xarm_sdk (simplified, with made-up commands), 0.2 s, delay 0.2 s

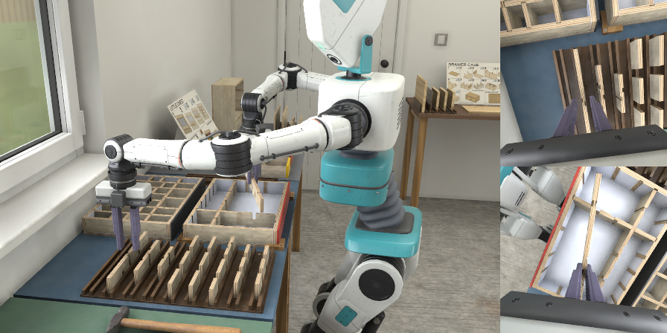R 383 -22 102, 0 -1 -100, 88 48 0, 9. L 546 462 67, 0 0 -100, -98 -19 0, 30. Base. Camera -151 1438 666, 33 -89 -32, -94 -35 0
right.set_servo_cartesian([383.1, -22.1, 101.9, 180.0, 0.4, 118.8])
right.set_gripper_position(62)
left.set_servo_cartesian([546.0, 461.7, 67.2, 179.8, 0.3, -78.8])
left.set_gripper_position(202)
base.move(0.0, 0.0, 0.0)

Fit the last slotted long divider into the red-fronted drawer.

right.set_servo_cartesian([346.9, 28.2, 97.0, 180.1, -0.1, 103.2])
right.set_gripper_position(3)
left.set_servo_cartesian([546.2, 461.9, 67.8, 179.9, 0.2, -78.8])
